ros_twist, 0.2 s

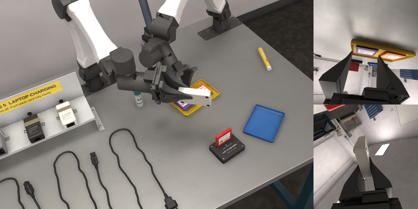R 485 -136 212, 70 71 0, -67 67 32, 18. L 319 -72 34, 64 9 -76, -15 99 0, 65. Camera 1064 -492 918, -62 27 -73, 50 86 -11

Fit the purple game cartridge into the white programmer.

right_twist: {linear: {x: 0.000, y: 0.000, z: 0.000}, angular: {x: 0.00, y: 0.00, z: 0.00}}
right_gripper: {position: 0.008}
left_twist: {linear: {x: 0.005, y: -0.009, z: -0.034}, angular: {x: -0.04, y: -0.02, z: 0.00}}
left_gripper: {position: 0.065}
